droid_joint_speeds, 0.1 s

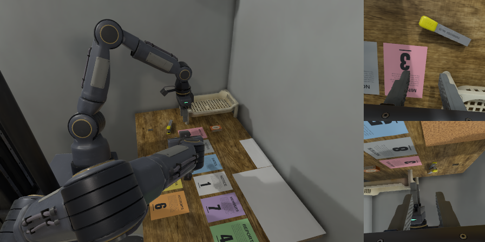R joints 5 45 37 103 29 31 -97, 419 132 1057, -9 87 -48, -100 -10 0, 33. L joints 2 20 -19 98 -15 57 -2, 435 374 1001, 1 0 -100, -18 98 0, 42. Torso joints 546. Base. Camera 406 -495 1572, 2 82 -57, 100 -4 -3

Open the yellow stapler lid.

[0.00, 0.00, 0.00, -0.01, 0.00, 0.00, 0.00, 0.70, 0.01, -0.60, -0.12, 0.74, -0.23, -0.19, -0.02, 0.62, 0.000, 0.000, 0.000, 0.00]
